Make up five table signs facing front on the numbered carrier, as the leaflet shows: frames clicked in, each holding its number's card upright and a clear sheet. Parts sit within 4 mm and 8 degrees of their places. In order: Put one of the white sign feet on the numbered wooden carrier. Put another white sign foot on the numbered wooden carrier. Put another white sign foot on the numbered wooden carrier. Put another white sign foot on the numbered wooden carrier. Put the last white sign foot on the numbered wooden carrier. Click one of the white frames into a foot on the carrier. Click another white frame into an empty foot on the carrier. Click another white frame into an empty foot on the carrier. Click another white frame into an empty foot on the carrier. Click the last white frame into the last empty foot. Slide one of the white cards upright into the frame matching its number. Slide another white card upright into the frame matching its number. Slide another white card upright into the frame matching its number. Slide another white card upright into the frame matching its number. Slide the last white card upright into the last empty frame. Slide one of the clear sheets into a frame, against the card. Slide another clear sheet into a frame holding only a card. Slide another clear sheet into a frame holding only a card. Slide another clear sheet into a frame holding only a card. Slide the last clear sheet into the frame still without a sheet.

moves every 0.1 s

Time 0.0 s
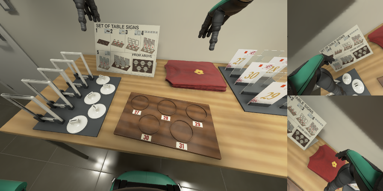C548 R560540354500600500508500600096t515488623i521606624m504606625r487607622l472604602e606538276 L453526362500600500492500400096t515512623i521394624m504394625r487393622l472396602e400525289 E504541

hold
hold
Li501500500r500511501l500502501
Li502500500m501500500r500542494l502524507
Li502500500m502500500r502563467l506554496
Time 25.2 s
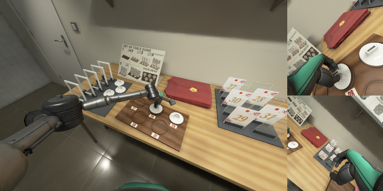C543 R622529276500600500529500596022t515528624i524565625m506565625r490540566l479539559e619535188 L523627361492600504451500413008t515466624i524442625m506443625r489457556l478458551e438566301 E504541

hold
hold
L500500500t500483494
L502502500
L502504500
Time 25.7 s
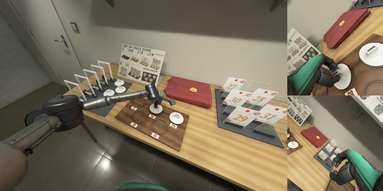C543 R622529276500600500529500596022t515528624i524565625m506565625r490540566l479539559e619535188 L523627361492600504451500413008t515466624i524442625m506443625r489457556l478458551e438566301 E504541

L502505500
L501505500
L501505500
L500505500
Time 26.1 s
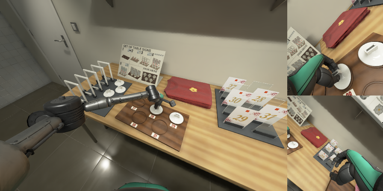C543 R622529276500600500529500596022t515528624i524565625m506565625r490540566l479539559e619535188 L524630361492600504451500413008t515466624i524442625m506443625r489457556l478458551e439567301 E504541

L500505500
L500505499
L500505499
L500499500
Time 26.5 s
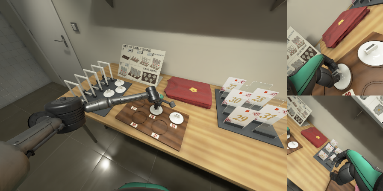C543 R622529276500600500529500596022t515528624i524565625m506565625r490540566l479539559e619535188 L524631362492600505451500413008t515466624i524442625m506443625r489457556l478458551e440568300 E504541

L500499500
hold
hold
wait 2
L500499499t500489497i499505499m500506497
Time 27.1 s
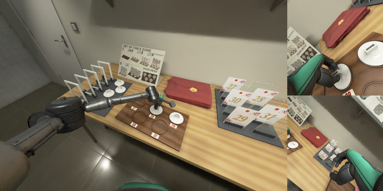C543 R622529276500600500529500596022t515528624i524565625m506565625r490540566l479539559e619535188 L524630362492600504451500413008t515466624i524442625m506443625r489457556l478458551e439568300 E504541

L500498500t500497499i500501499m500502499
L500498500t500501500i500499500m500499500
Lt500501500i500498500m500499500
Lt500501500i500498500m500498500
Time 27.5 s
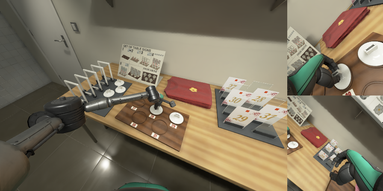C543 R622529276500600500529500596022t515528624i524565625m506565625r490540566l479539559e619535188 L524630361492600504451500413012t515468625i524440625m506441625r489457556l478458551e439567300 E504541

Lt500502500i500497500m500498500
Lt500506500i500493500m500492500r500501502l500501501
Lt500508500i500491501m500490500r501503503l501503503
Lr500501505l500501504
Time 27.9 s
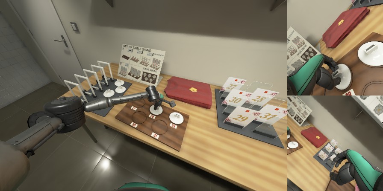C543 R622529276500600500529500596022t515528624i524565625m506565625r490540566l479539559e619535188 L524630361492600504451500413028t514475625i524432625m506432625r490459558l478460553e439567300 E504541

Li500496500r500501503l500501503
L499496500t501501500r500499505l501501505
L496484500r500501505l501501504
L490476500500498500500l501500504
